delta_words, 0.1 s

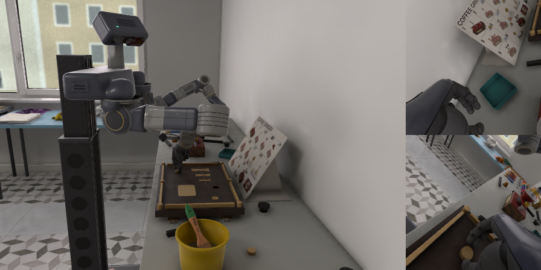R -96 489 1244, -1 100 1, -33 -2 95, 28, tips 15 25 124, 24 68 126, 7 68 126, -10 40 64, -22 39 59. L 91 376 1706, 0 100 0, -82 0 57, 21, tips 15 -29 124, 24 -65 126, 7 -65 126, -10 -40 66, -21 -39 60. Base. Camera 555, 1 26 96, 100 -2 0

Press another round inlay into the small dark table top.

R left 1 up 7 away 2 close 10t500505500i500493500m500494500r500500502l501500501 L right 0 close 1t500500500i499501500m500500500r500500500l500500500 B500500500
